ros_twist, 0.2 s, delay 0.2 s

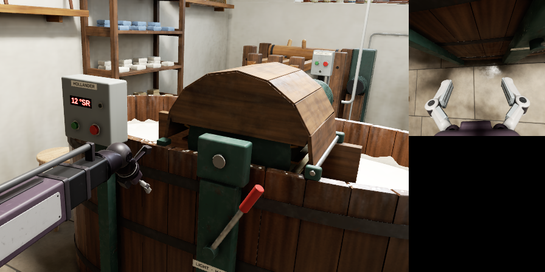R 466 604 795, 35 53 -77, 71 -69 -15, 69. Camera 340 -489 1310, 28 91 -29, 96 -28 5

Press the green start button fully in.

twist: {linear: {x: -0.164, y: 0.161, z: 0.003}, angular: {x: -0.10, y: -0.15, z: 0.00}}
gripper: {position: 0.012}
